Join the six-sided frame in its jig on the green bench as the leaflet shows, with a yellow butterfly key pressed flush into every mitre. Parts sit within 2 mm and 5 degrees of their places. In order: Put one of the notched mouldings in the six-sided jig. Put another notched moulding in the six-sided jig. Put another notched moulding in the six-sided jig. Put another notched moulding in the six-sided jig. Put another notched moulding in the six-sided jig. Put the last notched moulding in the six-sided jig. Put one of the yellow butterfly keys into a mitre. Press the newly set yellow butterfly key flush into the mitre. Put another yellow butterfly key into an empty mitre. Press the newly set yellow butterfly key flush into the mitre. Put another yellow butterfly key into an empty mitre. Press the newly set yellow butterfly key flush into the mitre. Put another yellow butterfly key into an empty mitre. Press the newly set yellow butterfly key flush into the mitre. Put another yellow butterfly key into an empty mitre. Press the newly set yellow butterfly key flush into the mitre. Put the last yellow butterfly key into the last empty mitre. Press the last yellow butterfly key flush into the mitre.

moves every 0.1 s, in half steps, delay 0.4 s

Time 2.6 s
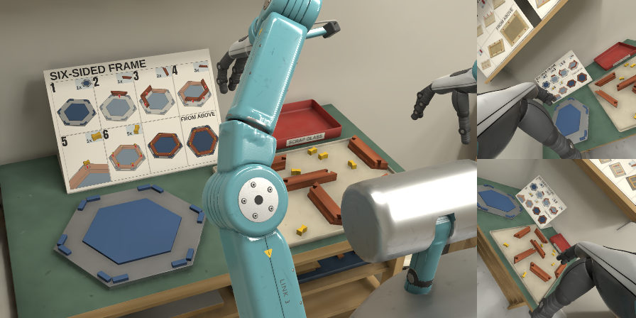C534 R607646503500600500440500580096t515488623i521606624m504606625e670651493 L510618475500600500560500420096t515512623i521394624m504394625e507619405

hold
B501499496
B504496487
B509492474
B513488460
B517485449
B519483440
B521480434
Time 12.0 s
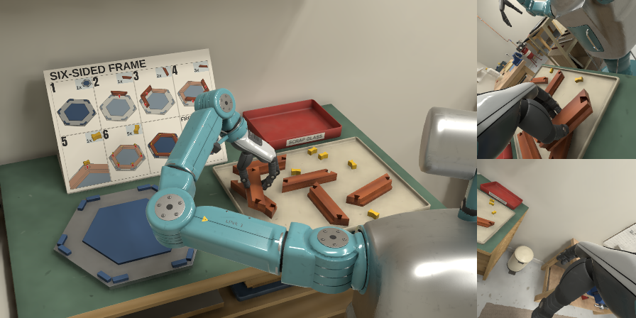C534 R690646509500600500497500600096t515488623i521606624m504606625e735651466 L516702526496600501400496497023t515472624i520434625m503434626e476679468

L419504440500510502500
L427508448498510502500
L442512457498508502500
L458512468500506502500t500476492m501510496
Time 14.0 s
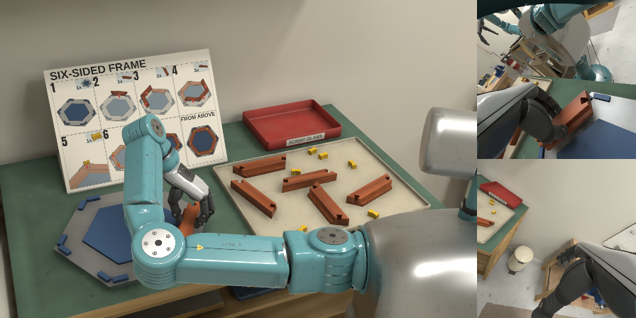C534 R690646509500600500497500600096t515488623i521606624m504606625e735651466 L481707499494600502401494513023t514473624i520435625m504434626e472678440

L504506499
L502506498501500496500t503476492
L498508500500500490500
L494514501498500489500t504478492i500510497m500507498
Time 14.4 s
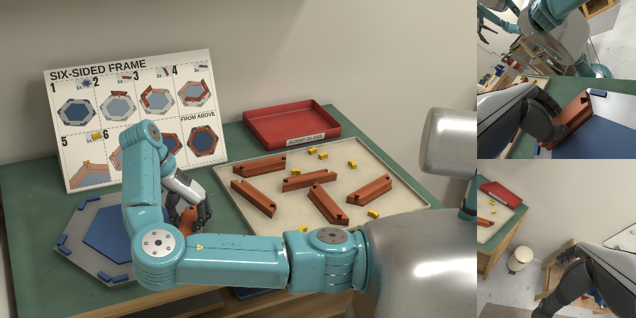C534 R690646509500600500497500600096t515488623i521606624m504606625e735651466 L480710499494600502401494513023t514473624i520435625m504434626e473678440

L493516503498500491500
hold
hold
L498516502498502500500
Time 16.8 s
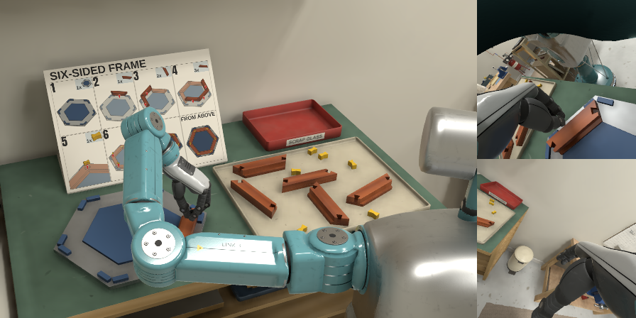C534 R690646509500600500497500600096t515488623i521606624m504606625e735651466 L482701499494600503401494512000t515456624i521447625m504449625e472678441

L587500533498484498500m500492500
L597500535500482498500
L601500536501482496500m500498500
L601500536501482496500
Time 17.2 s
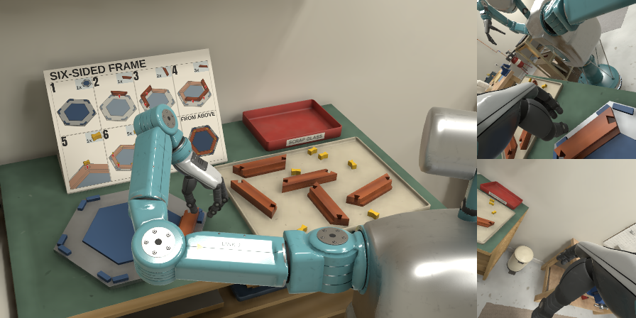C534 R690646509500600500497500600096t515488623i521606624m504606625e735651466 L490700502495600502400495507027t515474625i521432626m504430626e472678442

L598500538499482496500
L598500538499480496500
L601500536501480496500
L601502536501482496500e514500560
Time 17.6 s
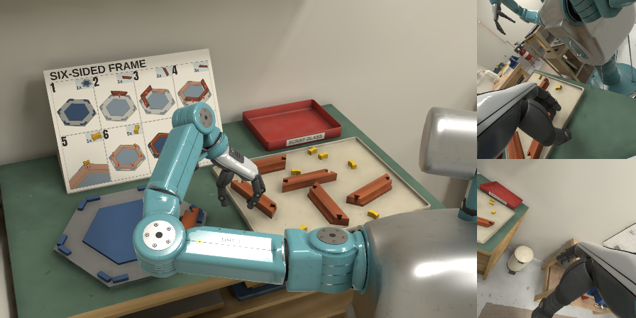C534 R690646509500600500497500600096t515488623i521606624m504606625e735651466 L510700510495600501400495495041t515481625i521425625m504425625e473678448

L600506538501482496500
L596510537501482496500
L593518534501482496500
L584522530500484498500
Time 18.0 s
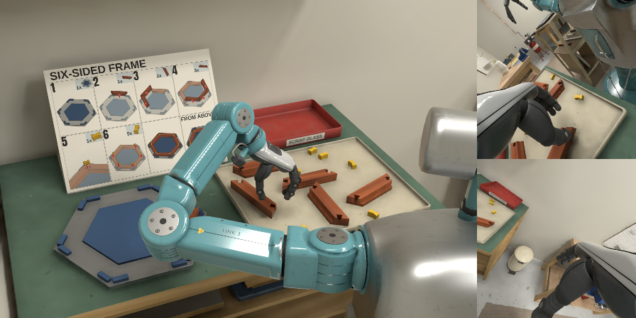C534 R690646509500600500497500600096t515488623i521606624m504606625e735651466 L531700517497600500402497481041t515481625i521425625m504425625e474680459

L570524525502488498500
L553522520502490498500
L534518513
L519510508500496498500
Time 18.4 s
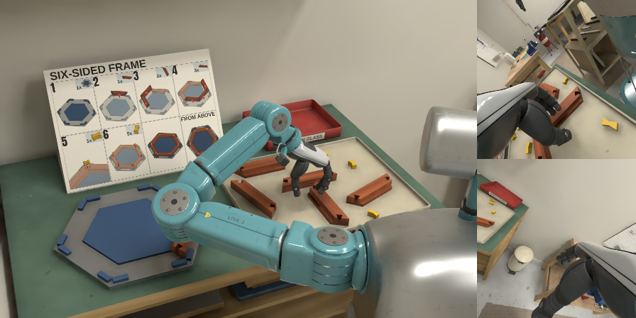C534 R690646509500600500497500600096t515488623i521606624m504606625e735651465 L551703525499600499405499469041t515482625i521425625m504425625e479681474

hold
hold
hold
hold
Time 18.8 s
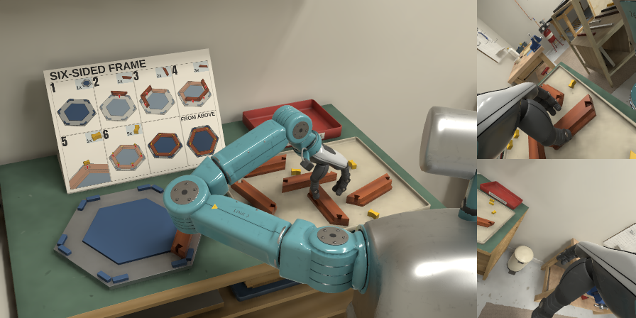C534 R690646509500600500497500600096t515488623i521606624m504606625e735651465 L561707528499600500407499463041t515482625i521425625m504425625e483682482

hold
L500510500
L500520500t500496500i500503500m500503500
L498524500t500493500i500505500m500505500
L498522500i500505500m500505500
L500516500t500494500i500505500m500505500
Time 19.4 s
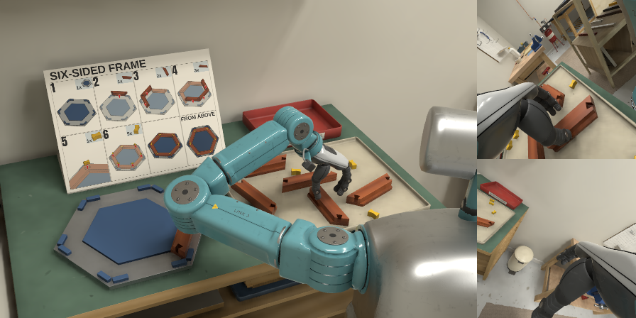C534 R690646509500600500497500600096t515488623i521606624m504606625e735651465 L562707529500600500407500462041t515482625i521425625m504425625e484683483

L502512500t500495500i500505500m500505500
Lt500495500i500505500m500505500
Lt500498500i500501500m500501500
Lt501489497i500506499m500503499
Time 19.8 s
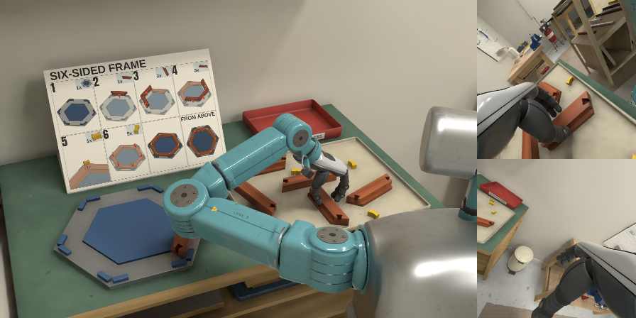C534 R690646509500600500497500600096t515488623i521606624m504606625e735651465 L561713528500600500407500462029t515475625i521431625m504431625e483685482

Lt502479493i500512496m500506497
Lt503473490i499516494m500508496
Li499516494
Lt502474491i499517495m501510497
L498494500
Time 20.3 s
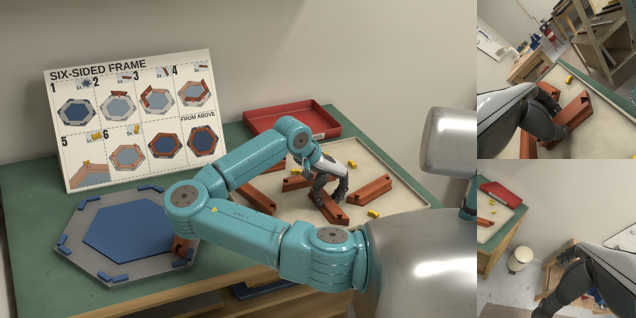C534 R690646509500600500497500600096t515488623i521606624m504606625e735651465 L562713529500600500407500462026t515474625i521433626m504433626e483685482

L498486500i500518494
L494474501e498484500
L484462501500498500500
L461456500500494500500
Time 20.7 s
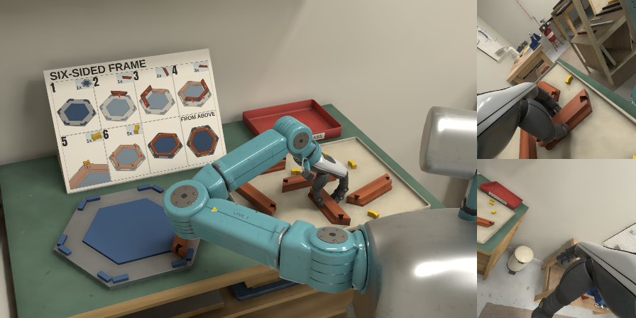C534 R690646509500600500497500600096t515488623i521606624m504606625e735651465 L562713529500600500407500462023t516471624i520433625m504433625e483685482

L436458501500488502500
L414470502500486502500
L397484502500484502500
L387494502497482503500
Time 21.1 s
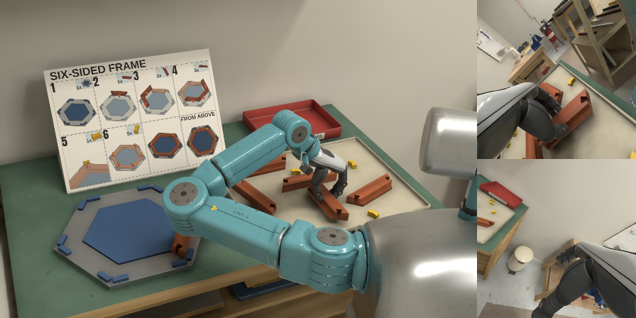C534 R690646509500600500497500600096t515488623i521606624m504606625e735651466 L560708529500600500408500462023t515472624i521434625m504433625e482682481

L385498502497480503500
L387500502497482503500
L387500502499482504500
L385500502500482502500
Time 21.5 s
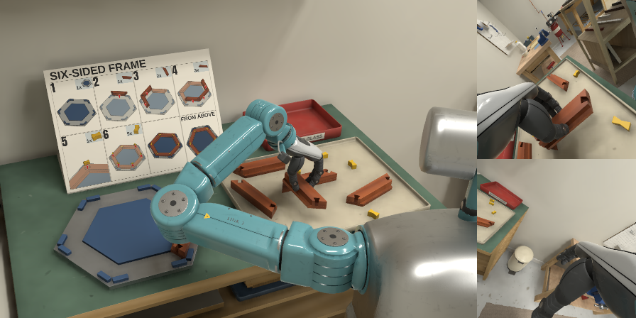C534 R690646509500600500497500600096t515488623i521606624m504606625e735651466 L543702529499600500412499453023t515472624i521434625m505433625e477680470

L385500502498480502500
L385500502497480503500
L387502502497482503500
L389502503499482504500
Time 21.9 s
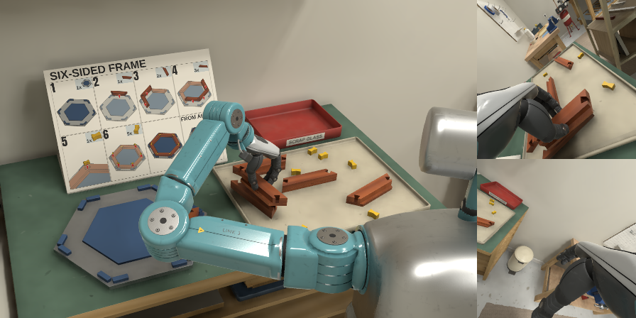C534 R690646509500600500497500600096t515488623i521606624m504606625e735651466 L519702529498600498419497441023t515472624i521434625m505433625e474680458

L393506504499482504500
L405510502497484503500
L424512502498488502500
L444512502500490502500
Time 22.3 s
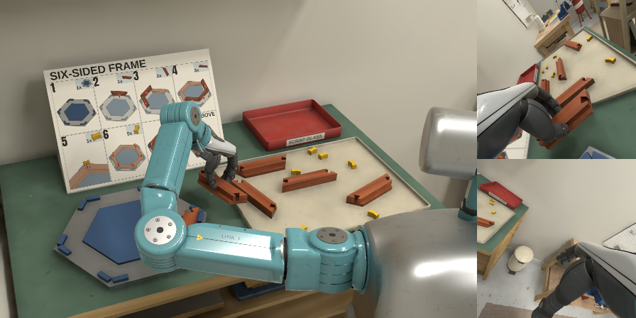C534 R690646509500600500497500600096t515488623i521606624m504606625e735651466 L491702529497600496429495430023t515472624i521434625m505433625e473679451

L463510502
L482506500500498502500
L494502501
L498500500500498502500
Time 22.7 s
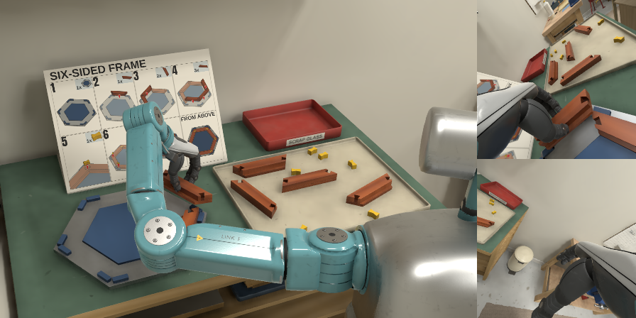C534 R690646509500600500497500600096t515488623i521606624m504606625e735651466 L474704529497600495436494423023t515472624i521434625m505433625e473679451

L500500500
hold
hold
hold
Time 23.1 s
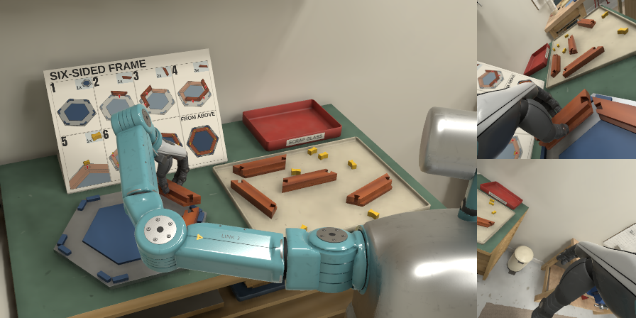C534 R690646509500600500497500600096t515488623i521606624m504606625e735651466 L469705529496600494438493422023t515472624i521434625m505433625e473679452

hold
L498508500
L497516497502500502500
L495518493
L494514489
L495512493t503474490m500510496
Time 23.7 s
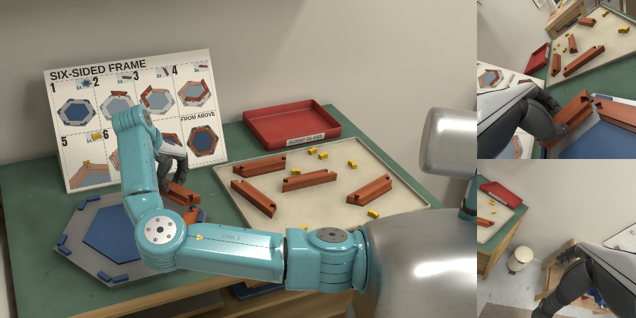C534 R690646509500600500497500600096t515488623i521606624m504606625e735651466 L469705529496600494439493421023t515472624i521434625m505433625e473679452

L499512496
L502510500
L503506503500500498500
L502506502505500497500
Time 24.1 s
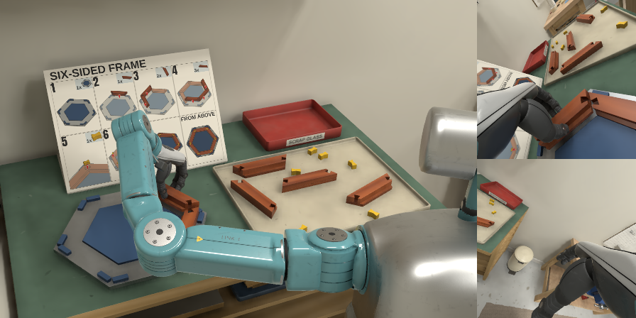C534 R690646509500600500497500600096t515488623i521606624m504606625e735651466 L468709528495600495439493421023t515472624i521434625m504433625e473679449

L498508498508498493500
L498508498508498493500
L498506498508500493500
hold
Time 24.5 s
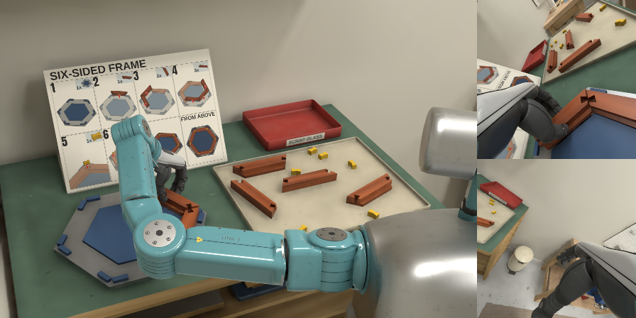C534 R690646509500600500497500600096t515488623i521606624m504606625e735651466 L468710528495600495439493421023t515472624i521434625m504433625e473679448

hold
hold
L500500500t502486497i499508498m500505499
Lt500501500i500501500m500501500
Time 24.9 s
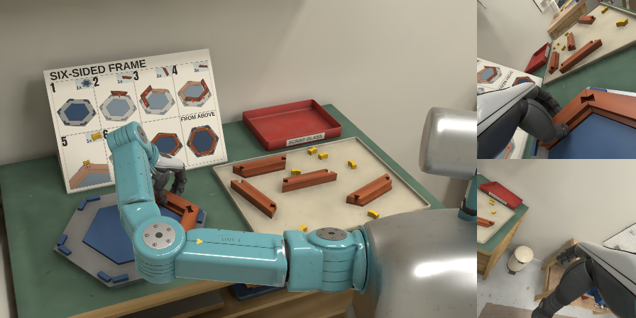C534 R690646509500600500497500600096t515488623i521606624m504606625e735651466 L468712528500600501439501421023t515472624i521434625m504434625e472678444

Li500499500m500499500
Lt500501500i500498500m500498500
Lt500501500i500498500m500497500
L498498500t500502500i500497500m500497500
L500492500t500508500i500493500m500493500
L504482501t500506500i500494500m500495500
L517472508500494500500
L533466517500488500500
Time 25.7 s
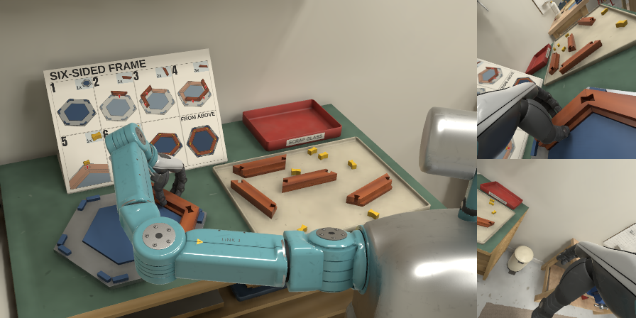C534 R690646509500600500497500600096t515488623i521606624m504606625e735651466 L468712528500600501439501421030t515476624i521431625m504430625e472678444

L560470527500482500500
L580478536500474500500
L594490541500470500500
L600496540500468500500
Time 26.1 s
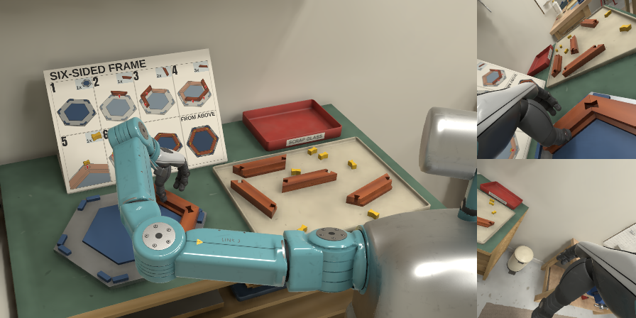C534 R690646509500600500497500600096t515488623i521606624m504606625e735651466 L470707529500600501442501419041t515481624i521425625m504426625e472678445

L605500537500466498500
L605500533500466498500
L606500529500466498500
L605500527500466498500
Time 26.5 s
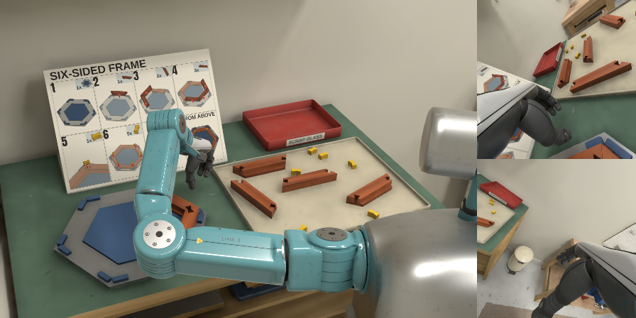C534 R690646509500600500497500600096t515488623i521606624m504606625e735651466 L487704536499600500458500409041t515481624i521425625m504426625e472679447

L606500523500466498500e522508580
L606500519500466500500
L607498517500466500500
L608500513500466498500
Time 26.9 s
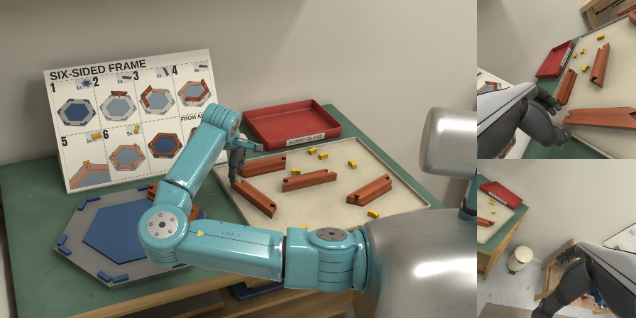C534 R690646509500600500497500600096t515488623i521606624m504606625e735651466 L509704543499600500481500402041t515481624i521425625m504426625e474681457

L609500509500466498500
L609500505500466500500e576488602
L610500501500466500500e584468594
L609500497500466500500e587446580
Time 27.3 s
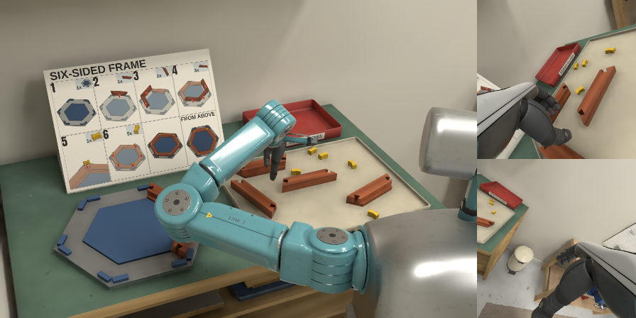C534 R690646509500600500497500600096t515488623i521606624m504606625e735651466 L532704547499600500506500400041t515481624i521425625m504426625e480683476

L608500493500466500500e595434570
L608500491500466498500e606430560
L607504488500468498500e607428545
L599510487500470498500e603434532
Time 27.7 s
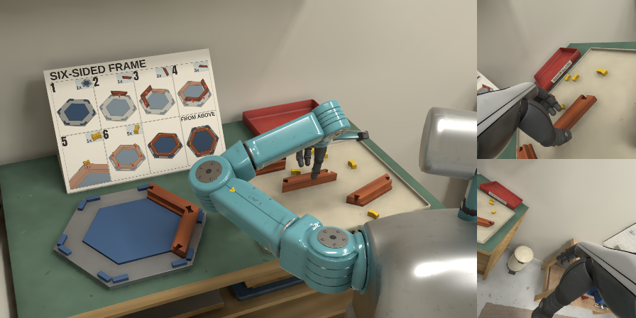C534 R690646509500600500497500600096t515488623i521606624m504606625e735651466 L555704548500600500530500405041t515481624i521425625m504426625e495680498

L583512485500474500500e596440519
L566514488500480500500e576452508
L545510491500486498500e553470503
L526510493500492498500e529482500
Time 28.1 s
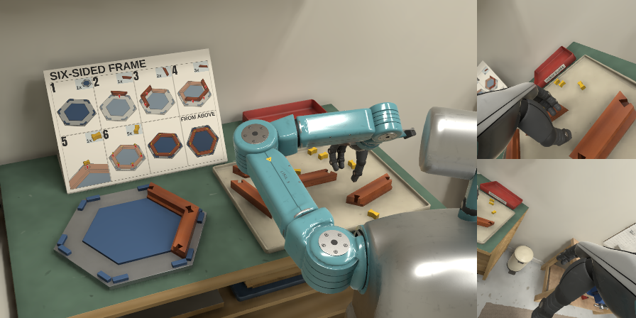C534 R690646509500600500497500600096t515488623i521606624m504606625e735651466 L577704546500600500552500415041t515481624i521425625m504425625e516666511

L511506498
L504500499
hold
hold
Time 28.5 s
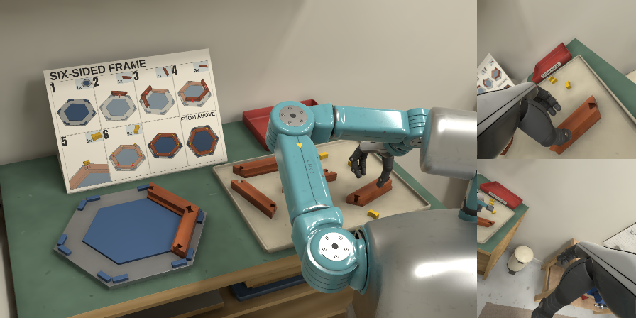C534 R690646509500600500497500600096t515488623i521606624m504606625e735651466 L590707544500600500563500423041t515481624i521425625m504425625e533656513

hold
L500508500500498500500
L502518498t500496500i500503500m500503500e502494498
L502524498t500494500i500505500m500505500e502494498
L500522500t500494500i500505500m500505500e500494498
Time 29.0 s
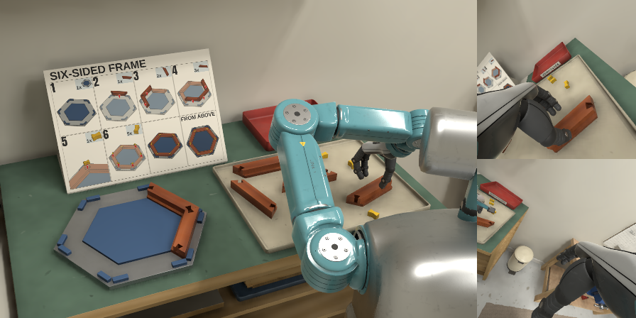C534 R690646509500600500497500600096t515488623i521606624m504606625e735651466 L591707544500600500564500423041t515481624i521425625m504425625e535655513

L500518500t500495500i500505500m500505500e500494498
L500510500t500495500i500505500m500505500e505490497
Li500505500m500505500e503490497
L500502500t500499500i500501500m500501500
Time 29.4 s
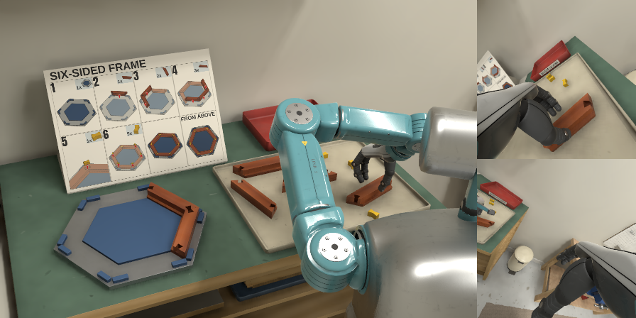C534 R690646509500600500497500600096t515488623i521606624m504606625e735651466 L591710543500600500564500424035t515478625i521428625m504428625e536654513

Lt501490497i500506498m500503498
Lt502480494i499511496m500506497
Lt502474491i499516495m500509497
hold
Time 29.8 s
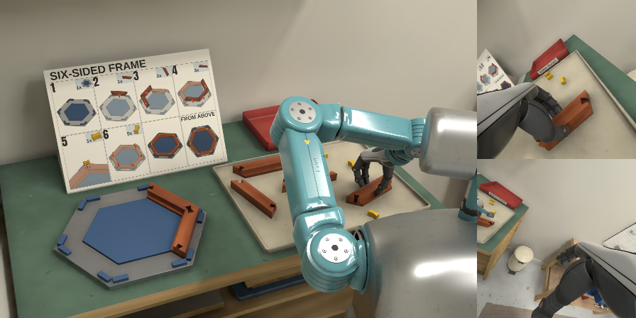C534 R690646509500600500497500600096t515488623i521606624m504606625e735651466 L591713543500600501565500424026t515474625i521433626m504433626e536653513

hold
L500490500i500516495m501509497
L498480500e496476489
L487466501e492464482
L473458502498502500500e476466478
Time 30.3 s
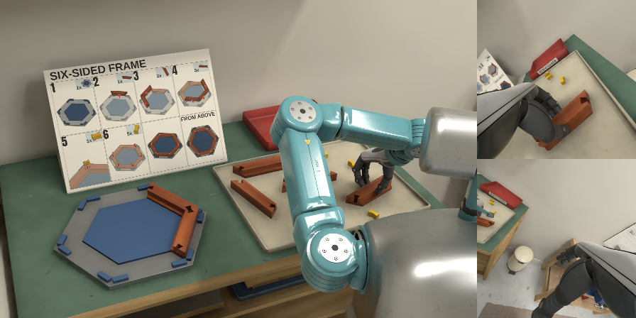C534 R690646509500600500497500600096t515488623i521606624m504606625e735651466 L591713543500600500564500424023t515472624i521434625m504433625e537653513

L448458503498504500500e446478476
L423464506498504500500e420488471
L401476505500506500500e405500465
L389490505498506500500e393510456
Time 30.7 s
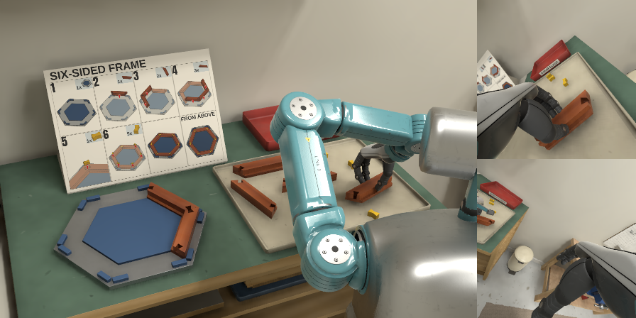C534 R690646509500600500497500600096t515488623i521606624m504606625e735651466 L590709543500600500565500424023t515472624i522434625m505433625e536649511

L385498502498506500500e391518448
L385500502498506500500e396524441
L385500502498506500500e405530437
L384500500500506500500e409536429
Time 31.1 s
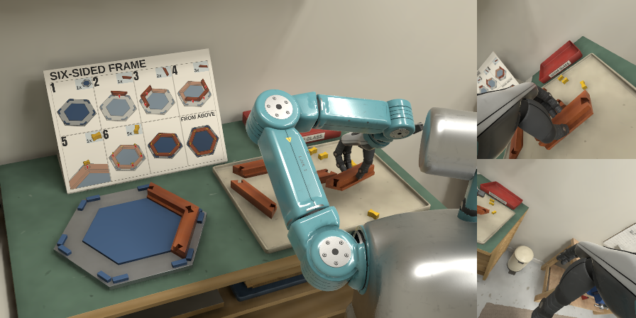C534 R690646509500600500497500600096t515488623i521606624m504606625e735651466 L575702544500600499562499421023t515472624i522434625m505433625e521646504

L384500500500506500500e418538425
L385500500498506500500e430544428
L386500498498506500500e436554427
L384500496498506500500e445552425
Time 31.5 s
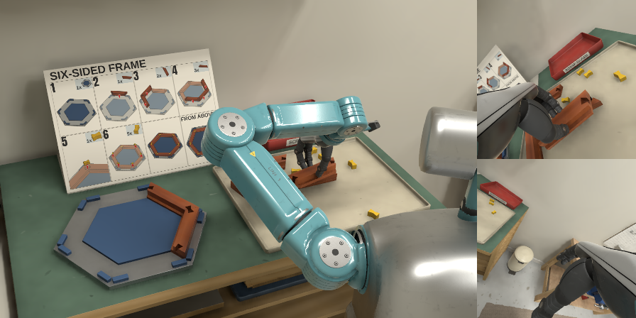C534 R690646509500600500497500600096t515488623i521606624m504606625e735651466 L551702545501600498558498419023t515472624i522434625m505433625e499651492

L383500493500506500500e457544425
L385498494500508500500t503475492i498516495
L385500492498508500500
L385500492498506500500
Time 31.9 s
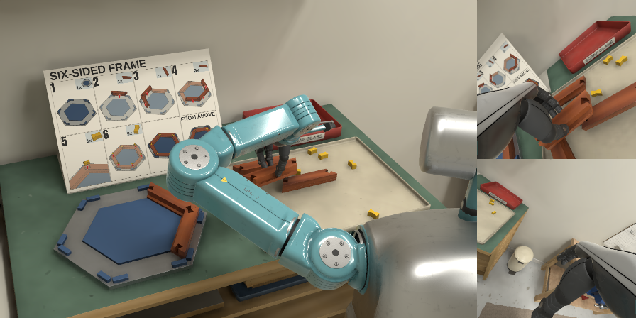C534 R690646509500600500497500600096t515488623i521606624m504606625e735651466 L526702544502600497554497416023t515472624i522434625m505433625e483660477

L386500490500506502500
L386500488500506502500
L386498486498506500500
L384498485498506500500
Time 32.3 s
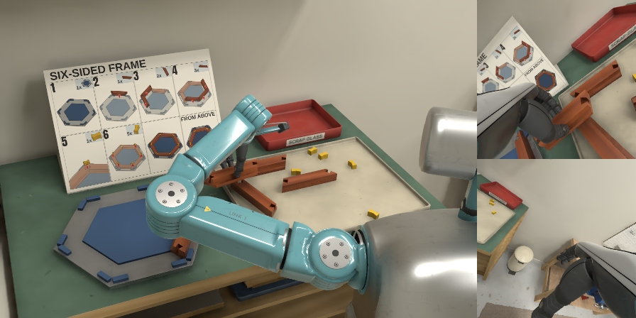C534 R690646509500600500497500600096t515488623i521606624m504606625e735651466 L502702542503600496549495413023t515472624i521434625m505433625e475670462

L384500485500508500500
L387502484500508502500
L391504483500506502500
L399506484500506500500
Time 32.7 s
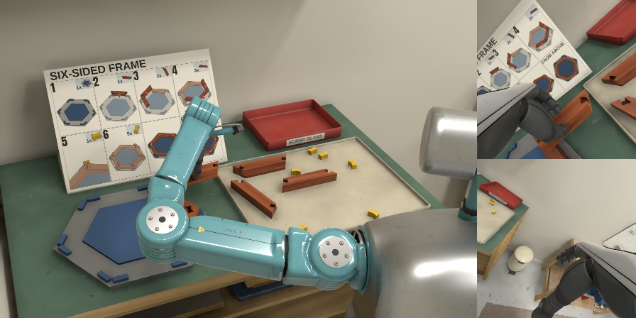C534 R690646509500600500497500600096t515488623i521606624m504606625e735651466 L477702540503600495546494411023t516472624i521434625m505433625e473676453

L415510486
L433512488500504502500
L455512492
L472508496
